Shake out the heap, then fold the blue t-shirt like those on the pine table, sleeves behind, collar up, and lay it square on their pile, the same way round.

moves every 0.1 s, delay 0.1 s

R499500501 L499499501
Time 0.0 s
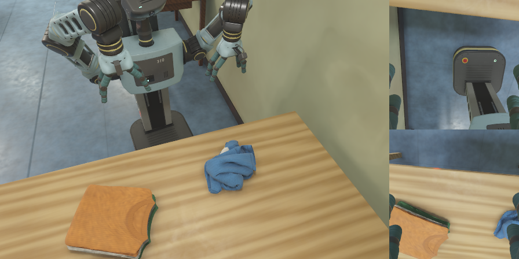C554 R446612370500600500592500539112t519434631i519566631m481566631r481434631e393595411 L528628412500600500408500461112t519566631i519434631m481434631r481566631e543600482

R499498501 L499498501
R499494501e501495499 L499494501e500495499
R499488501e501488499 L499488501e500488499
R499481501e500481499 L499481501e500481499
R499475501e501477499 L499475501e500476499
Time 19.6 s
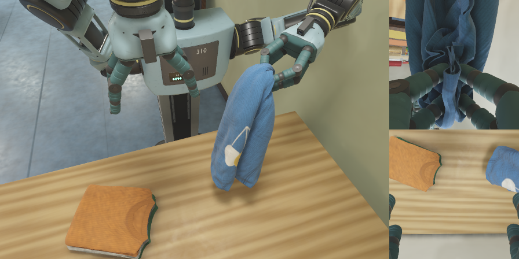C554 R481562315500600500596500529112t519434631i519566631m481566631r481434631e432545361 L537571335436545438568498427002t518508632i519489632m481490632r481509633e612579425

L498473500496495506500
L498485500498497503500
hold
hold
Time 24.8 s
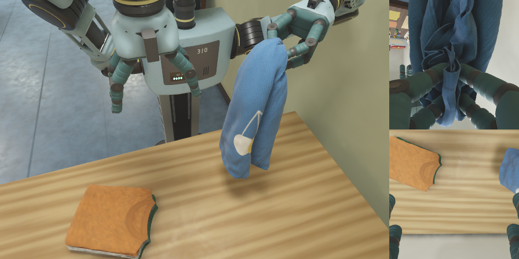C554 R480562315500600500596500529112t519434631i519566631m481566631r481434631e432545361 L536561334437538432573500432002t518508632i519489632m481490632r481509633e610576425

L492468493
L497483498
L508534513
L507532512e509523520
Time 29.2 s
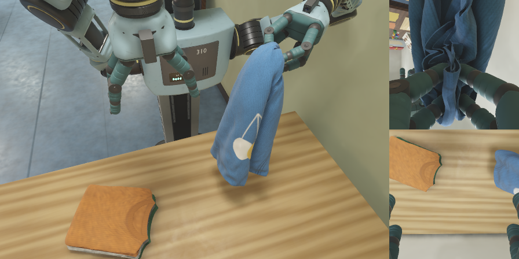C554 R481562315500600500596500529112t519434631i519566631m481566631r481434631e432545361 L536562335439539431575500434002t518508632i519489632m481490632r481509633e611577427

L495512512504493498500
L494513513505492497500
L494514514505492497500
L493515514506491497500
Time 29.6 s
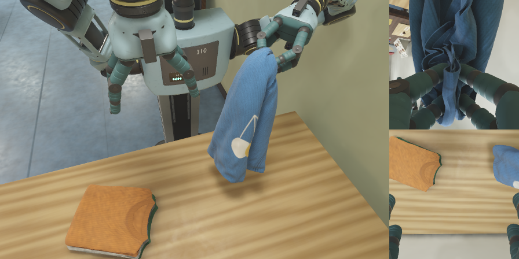C554 R481562315500600500596500529112t519434631i519566631m481566631r481434631e432545361 L535567339446544428580501440002t518508632i519489632m481490632r481509633e611577429

L493516514506491497500e500498502
L493517515506491497500e499498500
L493518515506491497500e499498498
L493518516507490497500e499497497
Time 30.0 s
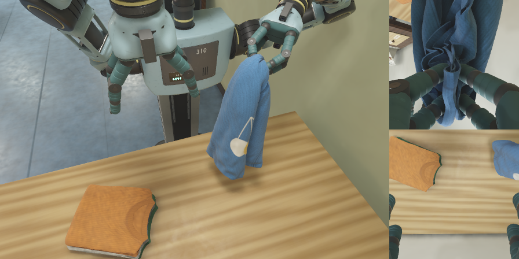C554 R481562315500600500596500529112t519434631i519566631m481566631r481434631e432545361 L533573344455550426586502449002t518508632i519489632m481490632r481509633e610576431

L493517516507490497500
L493517516507490497500
L493517515506491497500
L493518515506491496500e496492494
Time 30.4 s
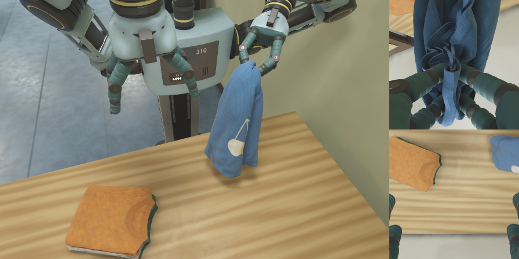C554 R481562315500600500596500529112t519434631i519566631m481566631r481434631e432545361 L531579349465558426591503459002t518508632i519490632m481490632r481509633e609574430

L493517515506491496500e496491492
L493516515506491497500
L494515514506491497500
L494515513506492498500
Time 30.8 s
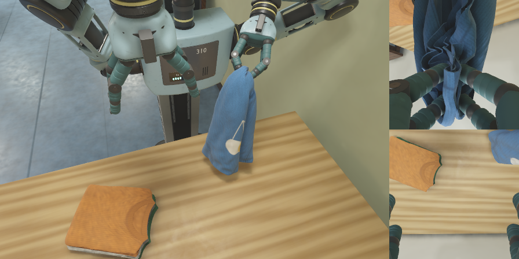C554 R481562315500600500596500529112t519434631i519566631m481566631r481434631e432545361 L529585354475564427595502469002t518508632i519490632m481490632r481509633e608571428

L494514512505493498500
L495513511505493498500
L495511510504494498500
L496510508504495498500
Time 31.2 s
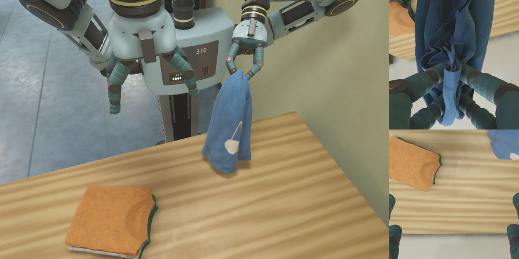C554 R481562315500600500596500529112t519434631i519566631m481566631r481434631e432545361 L528590357482568429597501477002t518508632i519490632m481490632r481509633e606567427

L498513499503496498500e497498487
L500518488503498499500
L501522480
L502523477502500500500
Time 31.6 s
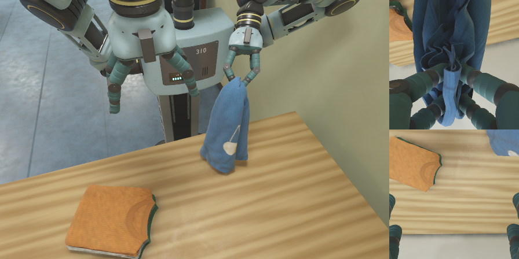C554 R480562315500600500596500529112t519434631i519566631m481566631r481434631e432545361 L527596356487572431598500481002t518508632i519490632m481490632r481509633e604566424

L502523477502500500500
L502522477
L501522477502500499500
L501523477
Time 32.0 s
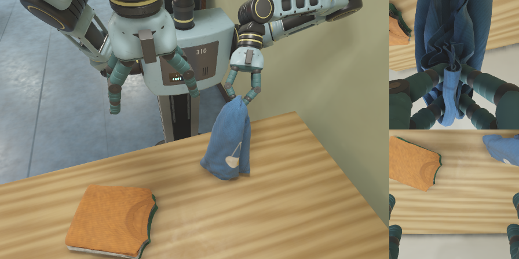C554 R481562315500600500596500529112t519434631i519566631m481566631r481434631e432545361 L528604348487573433598500481002t518508632i519490632m481490632r481509633e604568418

L502524476502499499500
L502524474503499499500
L503524473503499499500e495502480
L503524472503500500500e494502480
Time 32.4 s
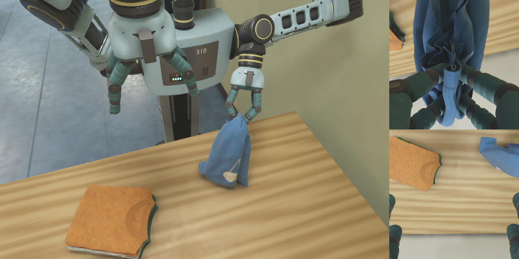C554 R481562315500600500596500529112t519434631i519566631m481566631r481434631e432545361 L529612339488576436598500481002t518508632i519490632m481490632r481509633e603569411

L503524473503500500500
L503524473503500499500
L503524473503500499500
L503524472503499499500
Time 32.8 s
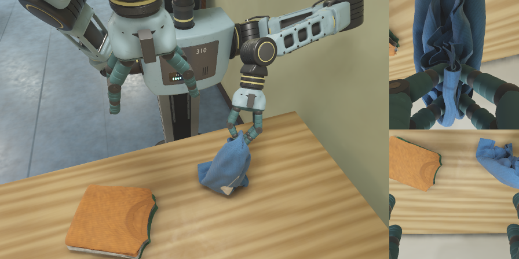C554 R481562315500600500596500529112t519434631i519566631m481566631r481434631e431545361 L530621329488578439598500481002t518508632i519490632m481490632r481509633e602570404

L503524472503499499500
L503524472504499499500
L503524472
L503524472503500500500
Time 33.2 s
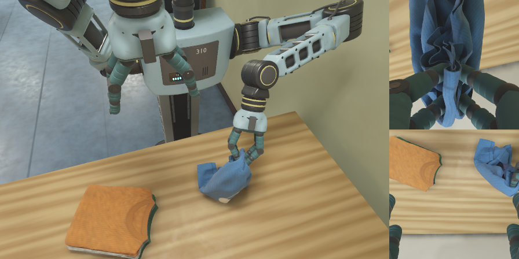C554 R481562315500600500596500529112t519434631i519566631m481566631r481434631e431545361 L531629320489581443598500481002t518508632i519490632m481490632r481509633e599572396

L503524472503500500500
L503524472503500499500e488509479
L503524472503500499500e486509479
L503524473503500499500
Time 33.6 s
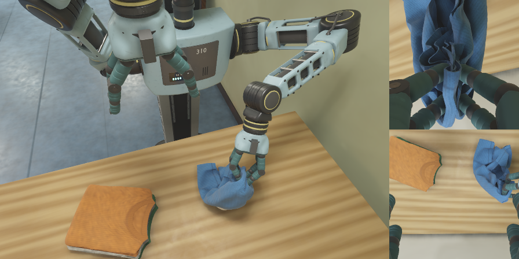C554 R481562315500600500596500529112t519434631i519566631m481566631r481434631e431544361 L533638310490584446598500481002t518508632i519490632m481490632r481509633e596576389

L502524472503499500500
L503524472503499499500
L503524472503499499500
L503524472503500499500
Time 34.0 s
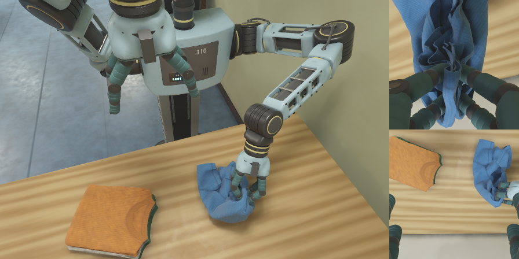C554 R481562315500600500596500529112t519434631i519566631m481566631r481434631e432545361 L534647300491586450598500481002t518508632i519490632m481490632r481509633e591580382

L503524472503500499500
L503524472503500499500
L503524473503499500500
L503524472503499500500
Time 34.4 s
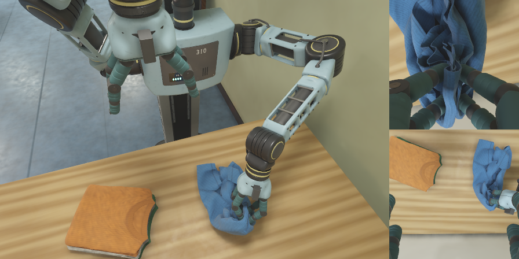C554 R480562315500600500596500529112t519434631i519566631m481566631r481434631e432545361 L535655290491589454598500481002t518508632i519490632m481490632r481509633e586586375

L504524472503499499500
L503522474503500499500
L502515482
L501507491
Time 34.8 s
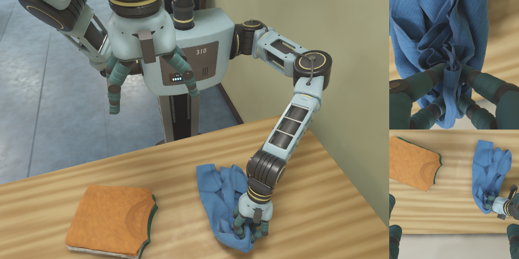C554 R480562315500600500596500529112t519434631i519566631m481566631r481434631e432545361 L536664281492591459598500481002t518508632i519490632m481490632r481509633e578594369

hold
hold
hold
hold
